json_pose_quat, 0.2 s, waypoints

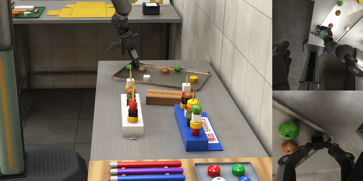R 515 -95 31, 35 18 -92, -18 98 12, 26, tips 0 -22 144, 23 103 128, 0 22 147, -23 33 147. L 483 -54 404, 0 0 -100, 0 -100 0, 126, tips 0 76 145, 23 -74 147, 0 -74 147, -23 -74 147. Base. Camera 111 -2166 717, 18 91 -37, 98 -19 0
{"right": {"position": [0.515, -0.095, 0.031], "rotation": [0.184, -0.078, 0.977, 0.075], "gripper": 0.026, "thumb": [0.000, -0.022, 0.144], "index": [0.023, 0.103, 0.128], "middle": [0.000, 0.022, 0.147], "ring": [-0.023, 0.033, 0.147]}, "left": {"position": [0.483, -0.054, 0.404], "rotation": [0.001, -1.000, 0.000, 0.001], "gripper": 0.126, "thumb": [0.000, 0.076, 0.145], "index": [0.023, -0.074, 0.147], "middle": [0.000, -0.074, 0.147], "ring": [-0.023, -0.074, 0.147]}, "base": [0.000, 0.000, 0.000]}

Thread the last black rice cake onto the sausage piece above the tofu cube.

{"right": {"position": [0.514, -0.103, 0.058], "gripper": 0.011, "thumb": [0.000, -0.018, 0.143], "middle": [0.000, 0.016, 0.145]}, "left": {"position": [0.483, -0.055, 0.404]}}
